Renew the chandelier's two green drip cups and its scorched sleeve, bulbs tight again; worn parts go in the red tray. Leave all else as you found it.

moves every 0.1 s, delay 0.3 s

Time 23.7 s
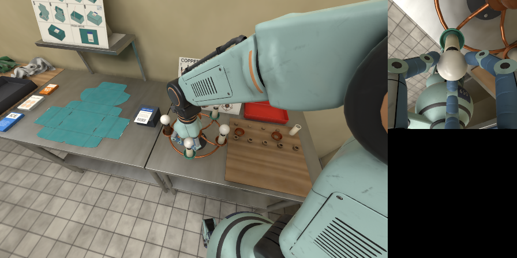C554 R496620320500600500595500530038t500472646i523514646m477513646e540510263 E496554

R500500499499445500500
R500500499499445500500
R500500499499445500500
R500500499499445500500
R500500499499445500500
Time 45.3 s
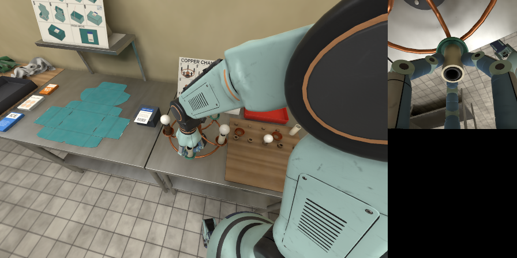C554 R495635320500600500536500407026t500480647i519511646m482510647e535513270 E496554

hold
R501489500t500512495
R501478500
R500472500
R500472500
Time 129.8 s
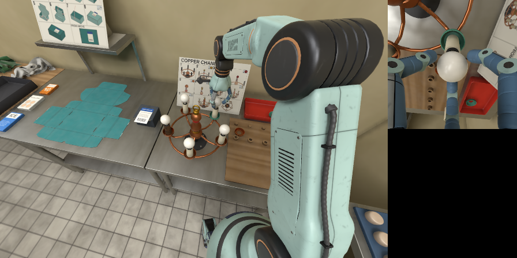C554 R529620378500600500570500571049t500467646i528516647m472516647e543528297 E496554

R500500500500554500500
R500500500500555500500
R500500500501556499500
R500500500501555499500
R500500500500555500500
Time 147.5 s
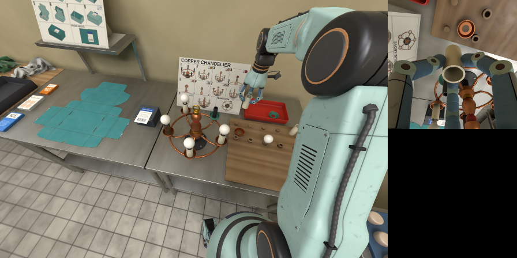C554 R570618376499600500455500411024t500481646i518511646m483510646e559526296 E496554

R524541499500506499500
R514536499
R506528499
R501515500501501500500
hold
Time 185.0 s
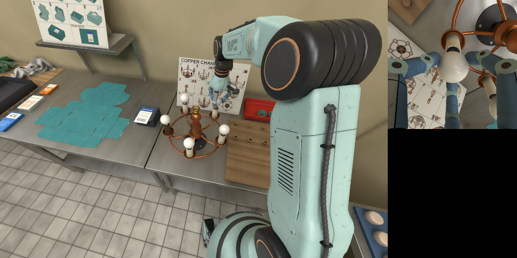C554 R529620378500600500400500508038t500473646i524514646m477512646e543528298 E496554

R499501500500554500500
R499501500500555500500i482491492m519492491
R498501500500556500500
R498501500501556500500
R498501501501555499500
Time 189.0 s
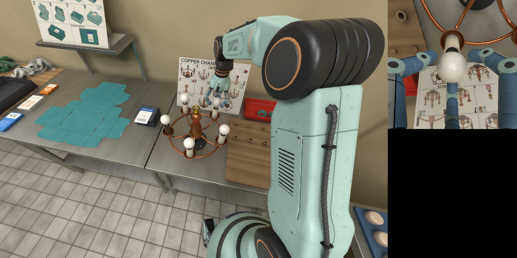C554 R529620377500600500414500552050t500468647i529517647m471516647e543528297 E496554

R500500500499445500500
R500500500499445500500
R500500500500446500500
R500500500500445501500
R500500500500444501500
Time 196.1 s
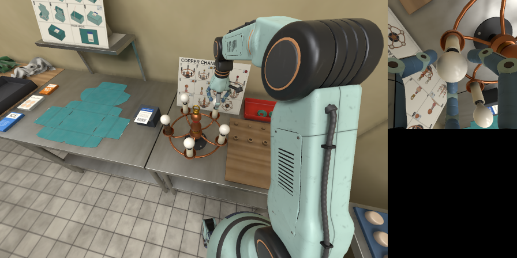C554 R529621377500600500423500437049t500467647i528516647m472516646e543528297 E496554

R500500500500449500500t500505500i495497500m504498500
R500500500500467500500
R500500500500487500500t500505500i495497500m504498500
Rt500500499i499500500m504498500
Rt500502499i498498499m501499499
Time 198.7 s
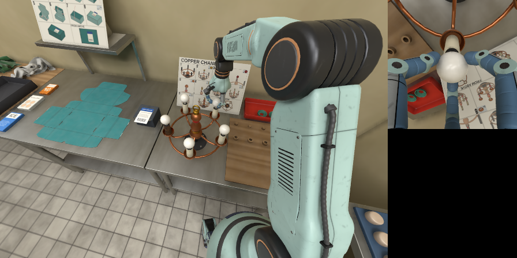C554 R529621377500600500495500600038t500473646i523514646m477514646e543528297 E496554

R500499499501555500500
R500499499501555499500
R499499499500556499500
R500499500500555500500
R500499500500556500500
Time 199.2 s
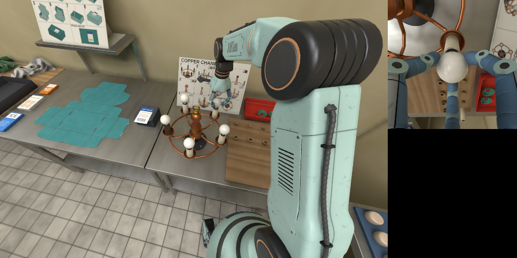C554 R529622377500600500584500555038t500473646i523514646m477514646e543528297 E496554

R500499499500555499500m517488492
R500499500500555499500
R500499500500555500500
R500499499501555500500
R499499499500551499500t500511496i486490494m513491494
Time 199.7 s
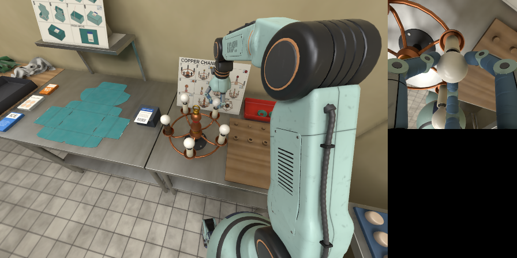C554 R529622377500600500590500456038t500473646i523514646m477514646e543528298 E496554

R499499500500532499500t500504499i495497499m505497499
R500499500500507500500t500499500i500501500m499501500
R500499500500479500500t500497500i502502500m497501500
R500499500500456500500t500496499i503502499m496502499
R500499500500446500500
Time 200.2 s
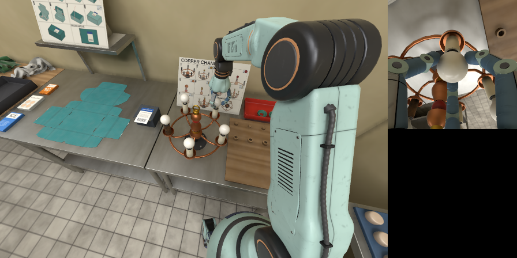C554 R529621377500600500546500411041t500471647i525515647m475515647e543528298 E496554

R500500500499444500500t500499500m499501500
R500500500499445500500t500499500i502500500
R500500500499445501500t500499501m499500501
R500500500500444501500
R500500500500444501500
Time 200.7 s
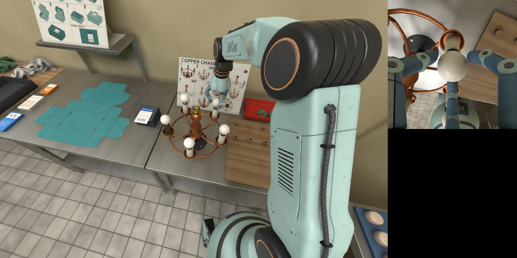C554 R529621377500600500600500491048t500468646i528516646m473516646e543528298 E496554

R500500500500445500500
R500500500500446500500
R500500500499446500500
R500500500499448500500t500505500i496498500m505498500
R500500500500467501500
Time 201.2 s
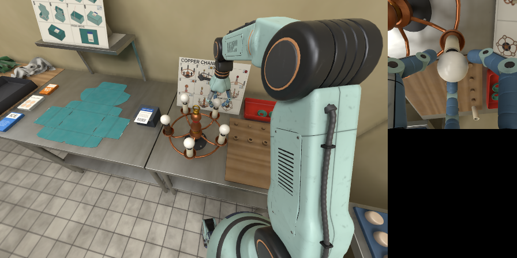C554 R529621377500600500567500574049t500467647i528516646m471516647e543528297 E496554

R500500500500487501500t500505500m505497500
Rt500505500i496498500m500500499
Rt500504499i496498499m505498498
Rt500509496i489493495m512493495
Rt500511495i487492494m516491494
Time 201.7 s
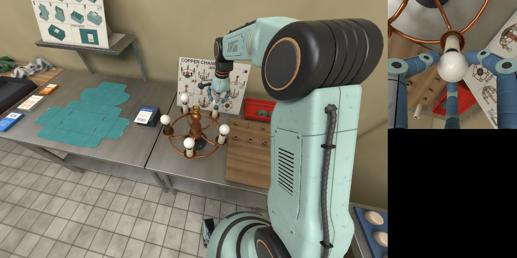C554 R529621377500600500522500598041t500472647i525515647m474515646e543528298 E496554

R500500500500503500500
R500500500500518499500t500512496i486491494m516492494
R500499500500534499500t500513495i483491493m518491493
R500499500500540500500t500515494i481490491m519489491
R500500500501542500500
R500499500501542500500
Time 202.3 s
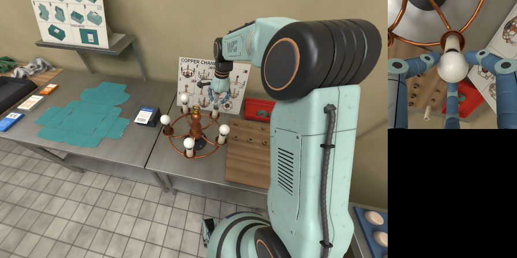C554 R529621377500600500546500589039t500473646i524513646m476514646e543528298 E496554

R500499500500542500500
R500499500500542500500
R500499500500541499500
R500499500500537499500
R500499500500530500500
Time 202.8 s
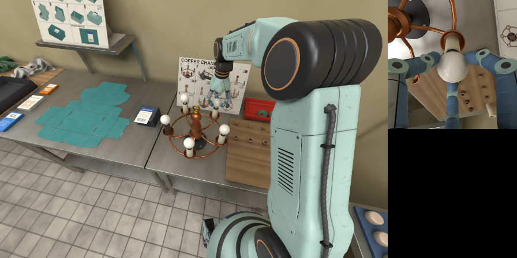C554 R529622377500600500597500523039t500473646i524514646m476514646e543528298 E496554

R500499500501522500500
R500499500500516500500
R500499500500514500500
R500499500500514500500
R500499500500514500500
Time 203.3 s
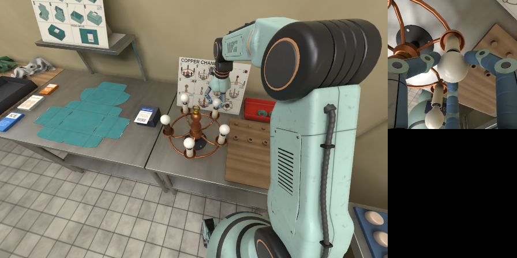C554 R529622377500600500598500480039t500473646i525513646m477515646e543528298 E496554

R500499500500514500500i480493491m517487491
R500499500500514500500
R500499500500513499500
R500499500500510499500
R500499500500507500500i479494491m516486491
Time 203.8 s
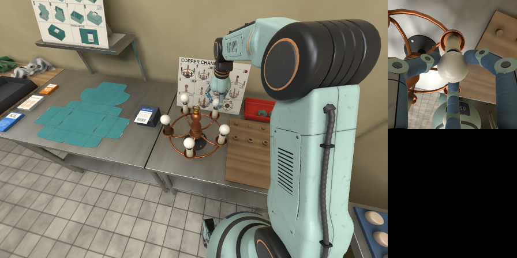C554 R529622377500600500589500455039t500473646i525512646m477516646e543528298 E496554

R500499499500506500500
R500499499500505500500i478495491m516485491
R500499500500505500500
R500499500500505500500
R500499499501506500500i477496491m515484491
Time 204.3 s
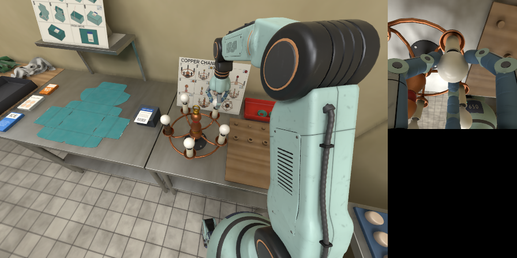C554 R529622377500600500583500444038t500473646i525512646m478516646e543528298 E496554

R500500500500498500500
Ri477498491m514482492
hold
hold
hold
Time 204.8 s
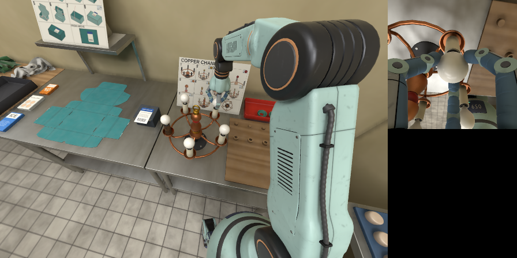C554 R529622378500600500583500444039t500473646i525512646m476516646e543528298 E496554

Rt500507498i489497497m508491497
Rt500499500i499500500m501500500
Rt500498500i502501500m498501500
R500498499500500500500t500496500i503502500m497502500
R500487500t500493500i505504500m494502500
R499473500t500493500i505506500
R496462498500502500500t500496500i503504500
R490456495500504500500t500497500i502503500m497501500
R478460490
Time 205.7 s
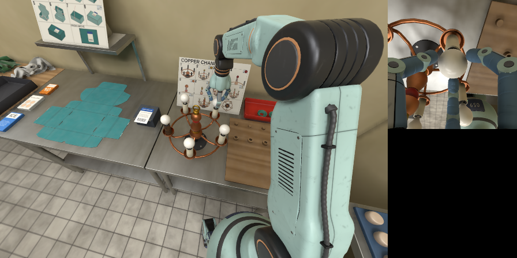C554 R529616377500600500583500444052t500466646i530516646m471518647e543527296 E496554

R466468486500502500500m498500500
R459475483
R455481481
R453488480499499500500
R453492480
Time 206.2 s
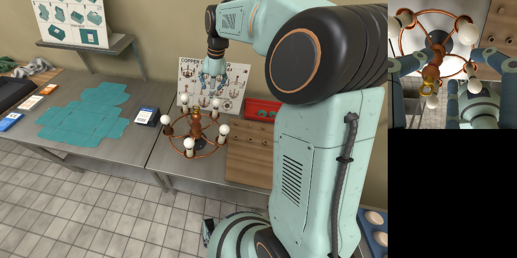C554 R513596370500600500580500440058t500463646i532518646m468519647e539522289 E496554

R451497479500499500500
R452501479
R452506479500499501500
R454511480500499501500
R458520482
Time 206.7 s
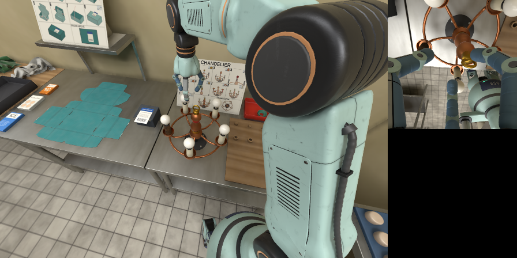C554 R487594359501600500581499441058t500463646i532518646m468519647e530521285 E496554

R463527484500501501500
R475528489500502501500
R488524494500503501500
R497514498
hold
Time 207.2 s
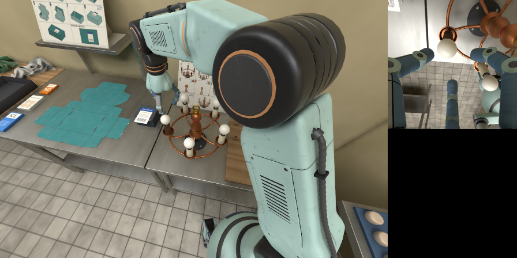C554 R469604351500600500580500440058t500463646i532518646m468519647e521524284 E496554

R500500500500500500500
hold
hold
hold
R500509499
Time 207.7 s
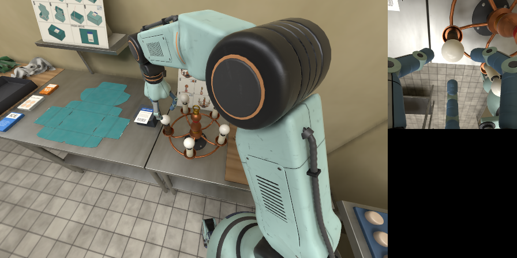C554 R468608351500600500579500439058t500463646i532518646m468519647e520525285 E496554

R500519498500499500500
R500524498
R501524499t500505500i496498500m505497500
R501521500
R500517500t500505500
R500510500t500505500i497498501m505497500
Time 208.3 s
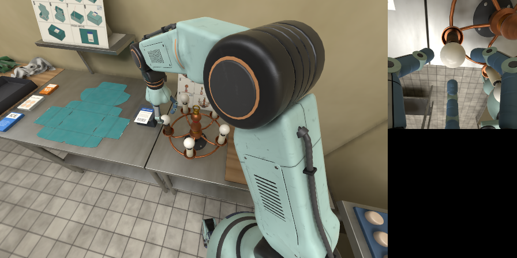C554 R468616350500600500580500440058t500463646i532518646m468518647e519526286 E496554

Rt500505500i497498501m505497500
Rt500505500i496498500m505497500
Rt500505500i495497500m505497500
Rt500499500i495497500m500500499
Rt500504499i495497499m506497498
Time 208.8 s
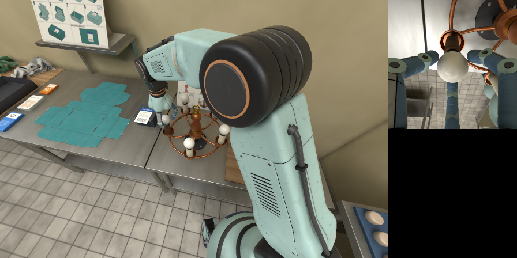C554 R468622350500600500580500440043t500471647i527515647m475514647e519527287 E496554

Rt500510496i488493495m513492494
Rt500513495i486492493m516491493
hold
Rt500511496
hold
Rm514491494
hold
R500498499
hold
Rt500512496m515491494
Rt500513495i485491493m517490492
Rt500515494i483490492m519488491
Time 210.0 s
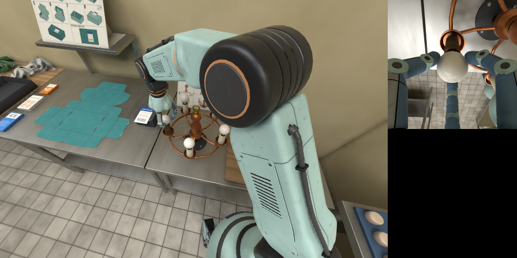C554 R468622350500600500580500440038t500473646i524514646m477513647e519527287 E496554

R500498500500487500500t500516494i482489491
R500498500500465500500
R500498499500450500500m520489490
R500498499499445500500
R500498499499444500500
R500498499500445500500
R500498499500444500500
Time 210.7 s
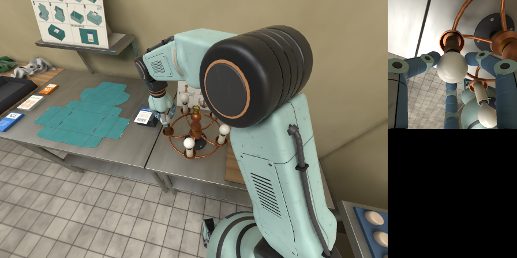C554 R468622350500600500599500489038t500473646i523514646m477513647e519527287 E496554

R500498500499445500500
R500498500499444500500
R500498499500444501500
R500498499500444501500
R500498499499445500500i483487491
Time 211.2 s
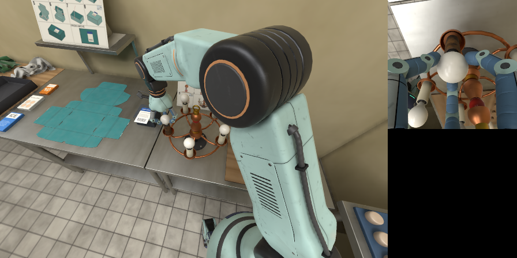C554 R468622350500600500560500580038t500473646i523514646m477513647e519528287 E496554

R499498500499445500500
R499498499500444500500
R500498499500444500500
R500498499499445500500
R500498499499445500500
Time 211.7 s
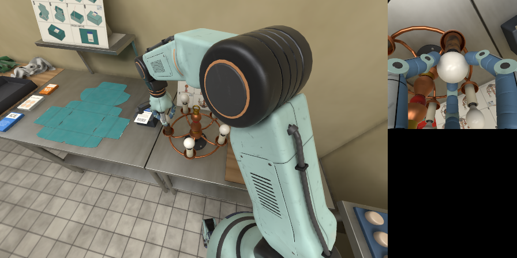C554 R468622350500600500461500592038t500473646i523514646m477513647e519527287 E496554

R500498499500444500500
R500498499500445500500
R500498499499445500500
R500498499499445500500
R500498499499444500500
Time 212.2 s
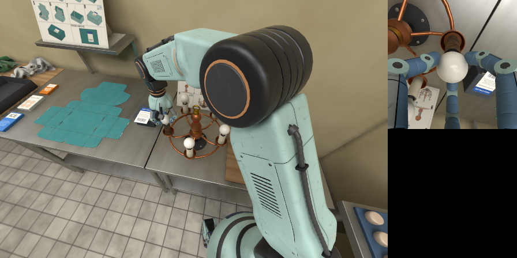C554 R468622350500600501401500514038t500473646i524514646m477513647e519527287 E496554

R500497499500444500500
R500498499500445500500
R500498499499444500500
R500497499499444500500
R500498499500445500500
